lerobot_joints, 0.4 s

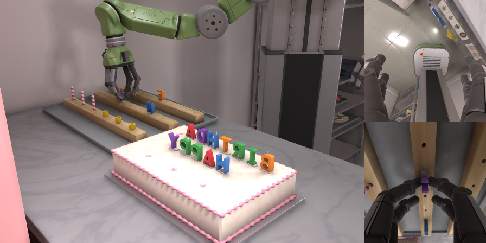R joints 83 2 38 62 135 139 -89, 163 -616 63, 12 12 -99, -69 72 0, 5, tips 18 -11 147, 18 10 147, -18 19 147, -18 -19 147. L joints -20 -44 86 71 120 148 -130, 378 86 159, 0 0 -100, 0 -100 0, 126, tips 18 74 147, 18 -74 147, -18 -74 147, -18 74 147. Torso joints 814. Base. Camera 1308 -376 414, -93 -5 -36, -4 100 -1
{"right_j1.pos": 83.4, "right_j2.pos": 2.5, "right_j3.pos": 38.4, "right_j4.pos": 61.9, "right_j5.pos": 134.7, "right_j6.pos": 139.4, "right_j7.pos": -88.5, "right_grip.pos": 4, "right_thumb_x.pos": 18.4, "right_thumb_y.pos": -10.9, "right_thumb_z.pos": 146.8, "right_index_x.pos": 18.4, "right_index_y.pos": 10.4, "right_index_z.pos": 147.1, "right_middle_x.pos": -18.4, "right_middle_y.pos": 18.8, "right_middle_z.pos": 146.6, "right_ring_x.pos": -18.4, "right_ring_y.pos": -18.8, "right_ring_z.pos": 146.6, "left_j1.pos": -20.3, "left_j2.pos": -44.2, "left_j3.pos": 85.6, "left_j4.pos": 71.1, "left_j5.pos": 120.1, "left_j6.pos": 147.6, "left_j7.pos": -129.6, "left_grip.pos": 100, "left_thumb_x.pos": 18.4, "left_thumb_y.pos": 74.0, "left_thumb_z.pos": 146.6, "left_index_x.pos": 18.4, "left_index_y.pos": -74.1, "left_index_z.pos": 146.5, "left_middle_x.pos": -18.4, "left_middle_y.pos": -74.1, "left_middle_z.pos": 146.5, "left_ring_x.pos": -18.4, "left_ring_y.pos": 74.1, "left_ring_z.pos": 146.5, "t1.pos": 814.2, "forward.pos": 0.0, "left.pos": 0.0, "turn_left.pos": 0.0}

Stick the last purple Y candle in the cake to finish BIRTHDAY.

{"right_j1.pos": 83.4, "right_j2.pos": 1.6, "right_j3.pos": 41.4, "right_j4.pos": 61.6, "right_j5.pos": 132.2, "right_j6.pos": 142.9, "right_j7.pos": -90.9, "right_grip.pos": 0, "right_thumb_x.pos": 18.4, "right_thumb_y.pos": -2.6, "right_thumb_z.pos": 143.2, "right_index_x.pos": 18.4, "right_index_y.pos": 0.1, "right_index_z.pos": 143.0, "right_middle_x.pos": -18.4, "right_middle_y.pos": 18.9, "right_middle_z.pos": 146.8, "right_ring_x.pos": -18.4, "right_ring_y.pos": -18.9, "right_ring_z.pos": 146.8, "left_j1.pos": -20.2, "left_j2.pos": -44.2, "left_j3.pos": 85.6, "left_j4.pos": 71.1, "left_j5.pos": 120.1, "left_j6.pos": 147.6, "left_j7.pos": -129.6, "left_grip.pos": 100, "left_thumb_x.pos": 18.4, "left_thumb_y.pos": 74.0, "left_thumb_z.pos": 146.6, "left_index_x.pos": 18.4, "left_index_y.pos": -74.1, "left_index_z.pos": 146.5, "left_middle_x.pos": -18.4, "left_middle_y.pos": -74.1, "left_middle_z.pos": 146.5, "left_ring_x.pos": -18.4, "left_ring_y.pos": 74.1, "left_ring_z.pos": 146.5, "t1.pos": 814.2, "forward.pos": 0.0, "left.pos": 0.0, "turn_left.pos": 0.0}
